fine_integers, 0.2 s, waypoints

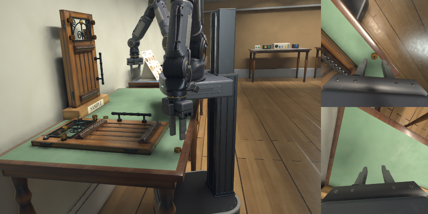R 281 -519 133, 0 0 -100, -99 -16 0, 42. L 206 537 68, 0 0 -100, -43 90 0, 42. Base. Camera 374 1334 385, -14 -96 -26, -99 15 -4
28050,-51913,13317,23958,-20308,-85,4158,20558,53683,6759,6963,-30611,-37,4233,0,0,0

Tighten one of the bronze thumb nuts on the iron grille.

28048,-51919,13314,23963,-20313,-98,4158,20603,53716,6732,7030,-30614,-47,4233,5,1,1
